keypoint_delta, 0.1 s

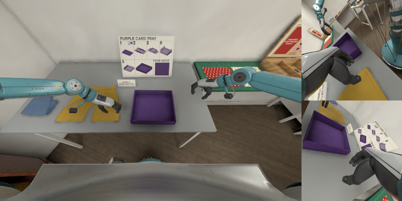R 283 469 369, 0 100 0, -76 0 66, 47, tips 15 16 125, 21 78 126, 4 79 126. L -225 513 282, 0 100 0, -100 0 -6, 47, tips 15 -16 124, 21 -78 125, 4 -78 125. Base. Head 0 55. Camera 602, 0 82 57, 100 0 0

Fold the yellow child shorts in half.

R500500500504500497497500503t500500500i500500500m500500500 L498501499499499499499499499t500500500i500500500m500500500
